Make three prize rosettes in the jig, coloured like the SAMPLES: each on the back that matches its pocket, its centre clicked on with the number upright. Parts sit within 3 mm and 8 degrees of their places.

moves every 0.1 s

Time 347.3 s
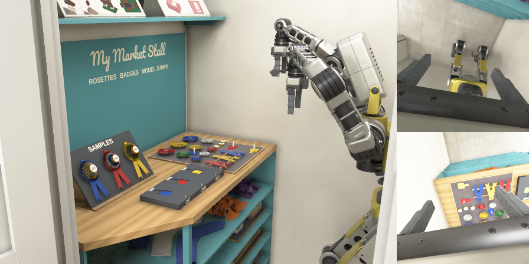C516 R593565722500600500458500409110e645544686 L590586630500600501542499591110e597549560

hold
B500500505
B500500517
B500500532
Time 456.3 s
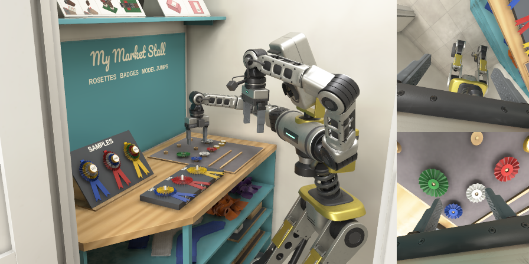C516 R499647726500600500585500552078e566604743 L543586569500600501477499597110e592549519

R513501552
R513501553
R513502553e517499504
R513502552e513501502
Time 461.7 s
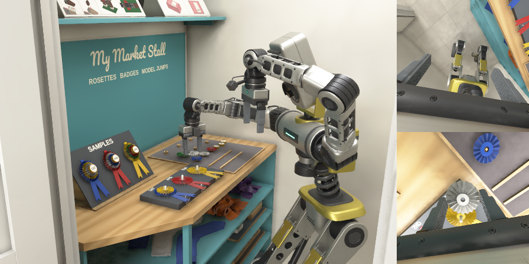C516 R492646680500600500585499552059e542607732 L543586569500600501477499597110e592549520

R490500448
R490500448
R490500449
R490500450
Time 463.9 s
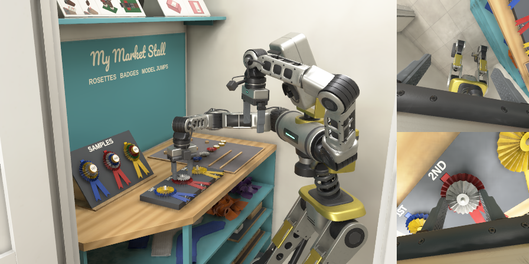C516 R483657635500600500585500552059e517613698 L543586569500600501477499597110e592549520

hold
hold
hold
R500500500500500501514
hold
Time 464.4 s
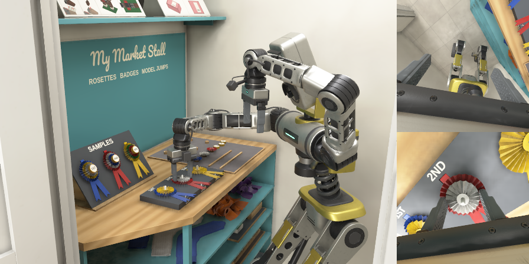C516 R483657635500600500585500552060e517613698 L543586569500600501477499597110e592549520

hold
hold
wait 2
R500491500500500500506
R500482502
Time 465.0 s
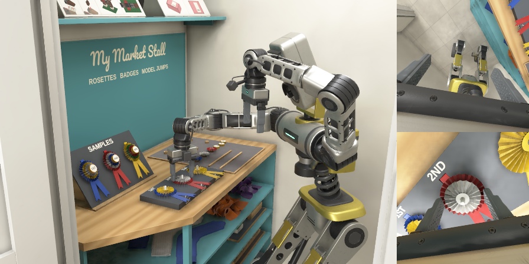C516 R483656635499600500585500552073e517612698 L543586569500600501477499597110e592549520

R500475511
R499473524
R499481538
R499492548
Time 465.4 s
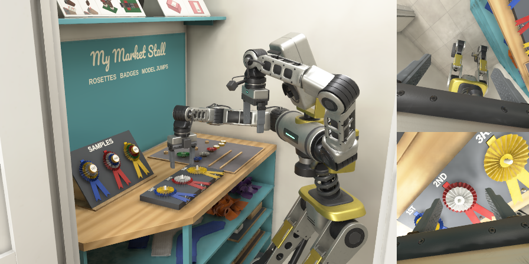C516 R483646645499600500585501552079e520608705 L543586569500600501477499597110e592549520

R499499552
R499502553
R499503553
R499503553
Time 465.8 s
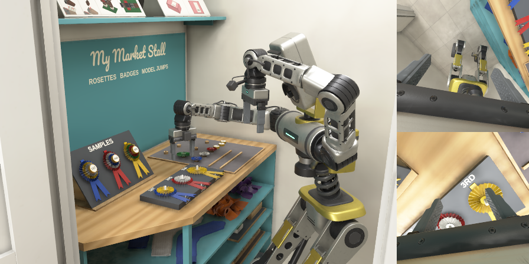C516 R482646669499600500585501552079e530608720 L543586569500600501477499597110e592549520

R499502552
R498502552
R498502553
R499503553
